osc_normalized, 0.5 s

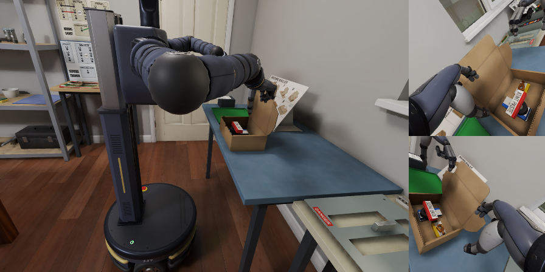R 455 -178 984, 21 28 -94, 75 57 33, 77, tips 15 0 124, 24 93 125, 7 92 125, -10 40 66, -21 39 60. L 472 109 992, 21 -27 -94, -77 54 -32, 77, tips 15 -1 124, 23 -93 125, 6 -93 125, -10 -41 66, -21 -39 60. Base. Camera 148 -846 1182, 14 89 -44, 99 -13 6

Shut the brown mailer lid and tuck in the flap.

[0.171, 0.343, 0.256, 0.218, -0.245, 0.298, -0.60, 0.000, 0.000, 0.000, 0.000, 0.000, 0.000, 0.000, 0.000, 0.000, 0.000, 0.000, 0.000, 0.000, 0.000, 0.000, 0.094, 0.020, 0.208, -0.214, -0.257, -0.356, -0.60, 0.000, 0.000, 0.000, 0.000, 0.000, 0.000, 0.000, 0.000, 0.000, 0.000, 0.000, 0.000, 0.000, 0.000, 0.000, 0.000, 0.000, 0.000]
